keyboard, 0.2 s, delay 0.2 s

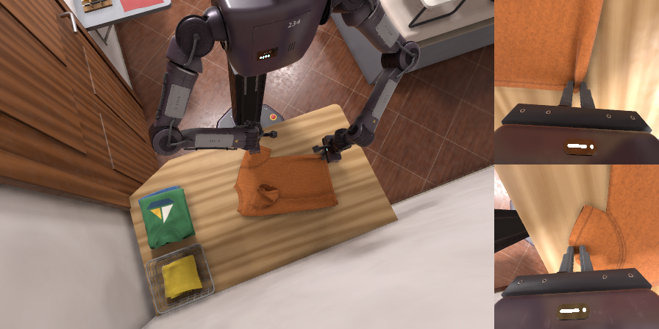R 42 1143 394, 7 100 2, 15 1 -99, 11. L 360 1144 354, -7 100 -1, -15 0 99, 13. Base. Camera 1159, 1 96 26, 100 -1 0

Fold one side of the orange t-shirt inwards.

R> s1 x8 L> s1 x8
